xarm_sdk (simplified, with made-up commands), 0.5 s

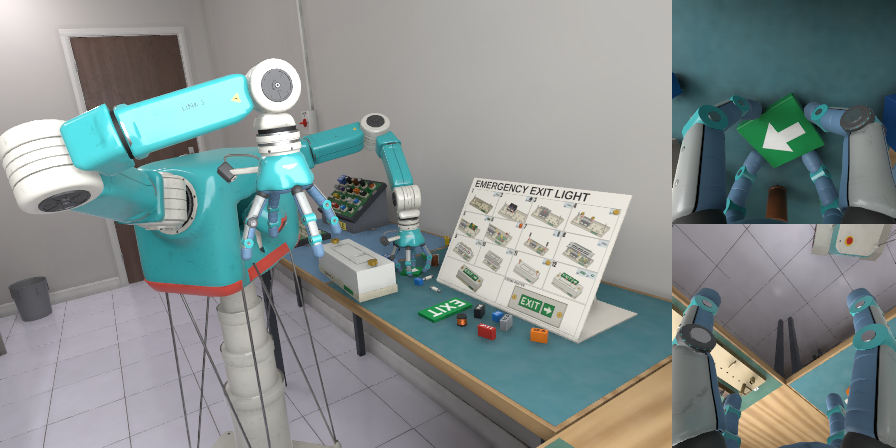R 383 -395 311, 0 1 -100, 64 77 1, 126, tips 0 -73 123, 72 0 123, 0 72 123, -72 0 123. L 425 265 13, 0 0 -100, -100 -4 0, 54, tips 0 32 123, 34 0 123, 0 -36 123, -34 0 123. Base. Camera 662 -962 486, -34 91 -25, 94 32 -11
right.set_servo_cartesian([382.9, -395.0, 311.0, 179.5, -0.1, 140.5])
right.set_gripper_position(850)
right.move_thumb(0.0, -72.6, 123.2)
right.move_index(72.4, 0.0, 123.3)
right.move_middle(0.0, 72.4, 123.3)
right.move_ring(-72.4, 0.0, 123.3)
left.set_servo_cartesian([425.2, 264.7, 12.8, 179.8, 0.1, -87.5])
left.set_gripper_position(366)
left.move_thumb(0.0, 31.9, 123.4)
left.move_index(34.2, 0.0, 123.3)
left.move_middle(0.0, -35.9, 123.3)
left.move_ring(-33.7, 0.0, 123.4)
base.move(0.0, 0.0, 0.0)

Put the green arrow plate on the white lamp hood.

right.set_servo_cartesian([383.1, -394.9, 311.1, 179.5, -0.1, 140.5])
left.set_servo_cartesian([422.4, 221.6, 83.8, 179.7, 0.0, -101.5])
left.set_gripper_position(252)
left.move_thumb(0.0, 20.4, 120.4)
left.move_index(20.5, 0.0, 119.5)
left.move_middle(0.0, -20.3, 119.3)
left.move_ring(-19.0, 0.0, 119.5)
